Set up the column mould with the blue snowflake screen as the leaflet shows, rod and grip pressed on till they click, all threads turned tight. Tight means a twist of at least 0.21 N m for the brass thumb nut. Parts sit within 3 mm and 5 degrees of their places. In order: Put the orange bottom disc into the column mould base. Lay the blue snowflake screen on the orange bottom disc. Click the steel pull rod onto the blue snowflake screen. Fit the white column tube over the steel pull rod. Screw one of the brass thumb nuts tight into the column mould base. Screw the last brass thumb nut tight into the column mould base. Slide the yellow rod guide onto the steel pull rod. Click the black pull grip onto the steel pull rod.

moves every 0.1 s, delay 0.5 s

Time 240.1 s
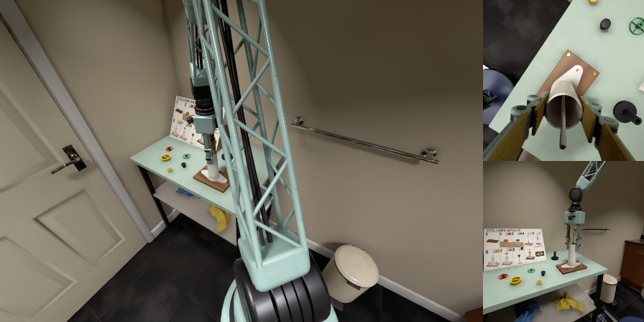C539 R462646440500600500506500600057e487470371

hold
hold
R500500500500500500523
hold
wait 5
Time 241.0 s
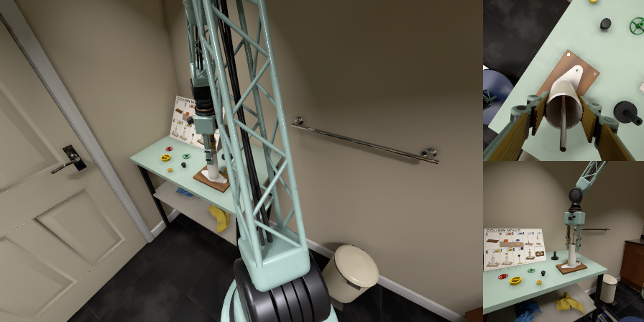C539 R462646440500600500506500600057e487470371

hold
R508498499
R517496499500499500500
R527494500500494501500
R531495502500489502500
R531499506500485502500
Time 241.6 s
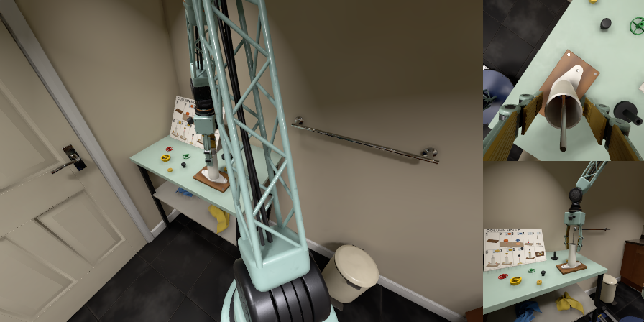C539 R462646440500600500506500600080e487470371

R526503512500483502500
R517510517500482502500
R511513519500482502468
R505517518499482501500
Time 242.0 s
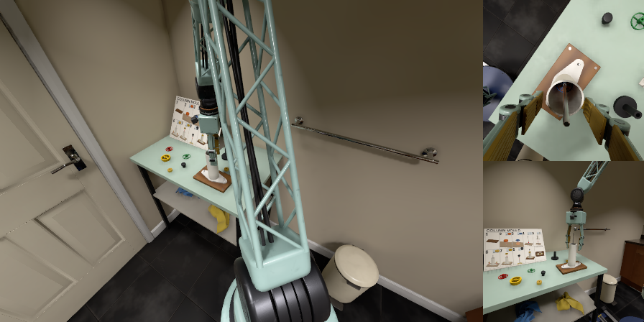C539 R470644440499600500500500600080e494467369

R501518518500482501500
R498520517500483502500
R497520516500483502500
R497522515500484502500
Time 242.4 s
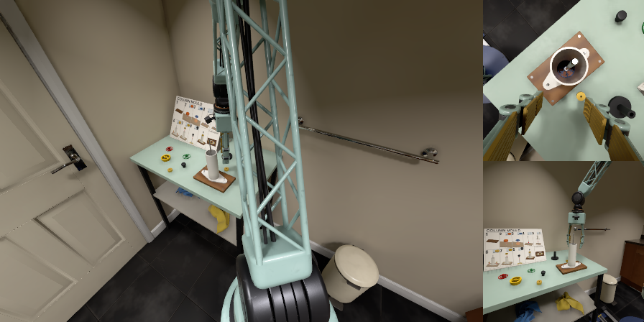C539 R480646446494600499475500597080e500471376

R496523513500485502500
R497523510500487502500
R497521506500490502500
R498516503501494501500
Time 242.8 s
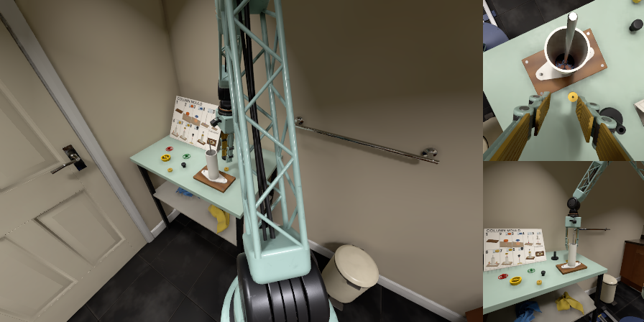C539 R480654453493600495450501587048e499479386

R499511501501497500500
R500506499
hold
hold
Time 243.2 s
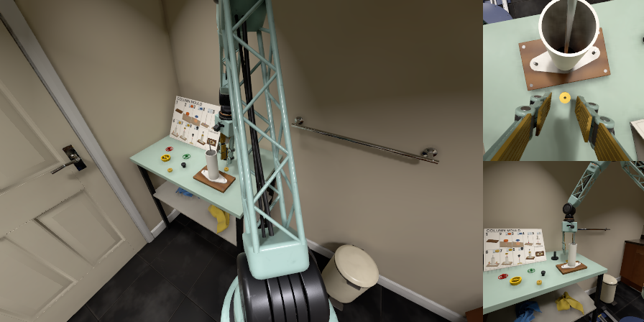C539 R479664458492599491432501574048e498487396

R500500500
R500502500
R500507500
R500514500
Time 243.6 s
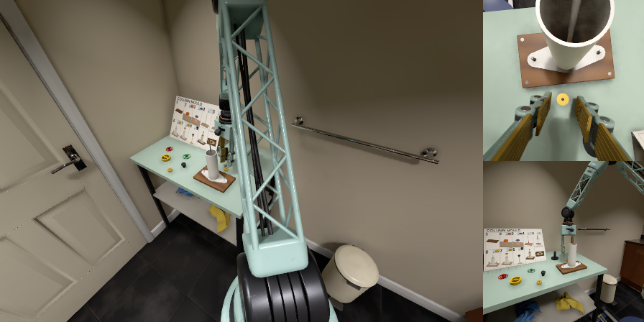C539 R478668458492599491429500571048e498489397

R500520500
R500521500
R500517500
R500512500
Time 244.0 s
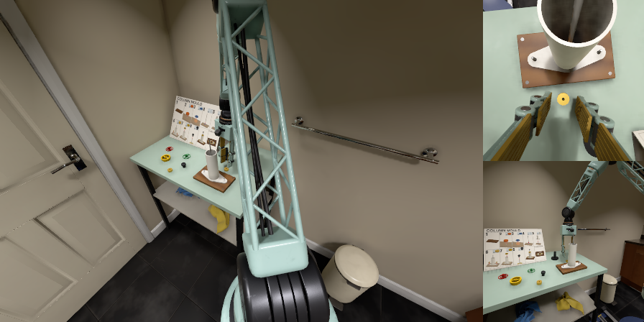C539 R478669458492599492429500571048e498489398

R500505500
hold
hold
R500500500500500500460
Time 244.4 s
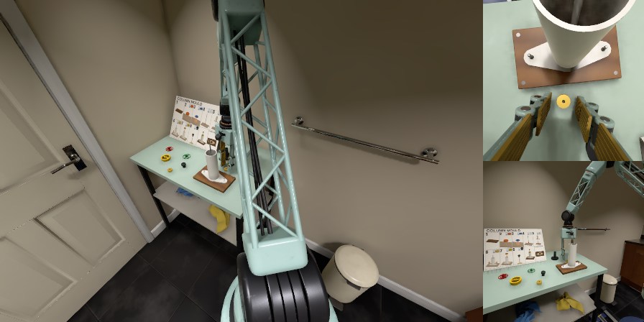C539 R478677458492599491429500571048e497494403

R499501500500500500460
R500500500500500500460
R500500500
R500500500500500500461
hold
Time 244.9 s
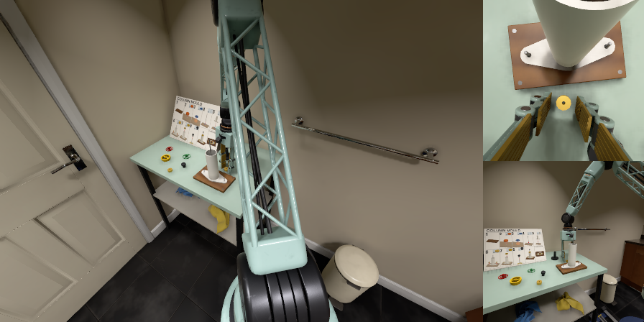C539 R478679458492599492429500571048e497495404

hold
hold
R500493500500502501500
R500486498500505501500
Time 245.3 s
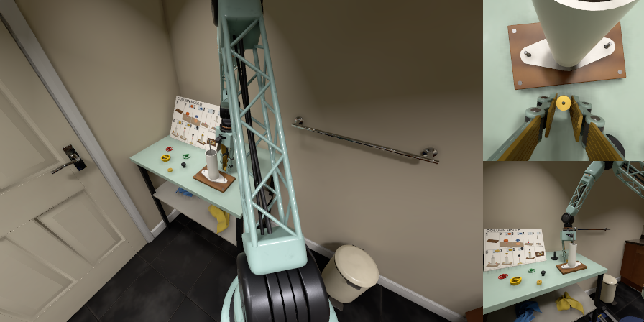C539 R478679458492599492429500571026e497495404

R501481493500510500500
R502481489500514500500
R502483484500517500500
R502485482499519500500
R501490481499519500500
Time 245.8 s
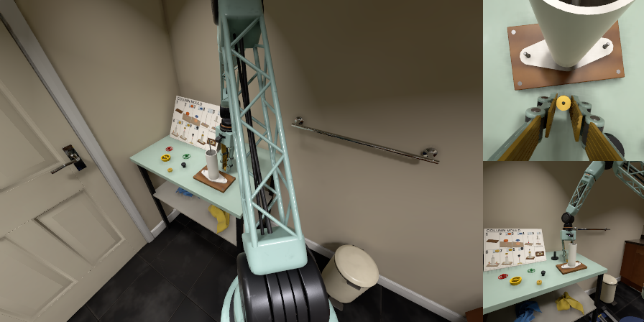C539 R478676458491599492432500573026e497493402

R502492482499519500500
R501493481499519500500
R501493481499518500500
R501495480499518500500
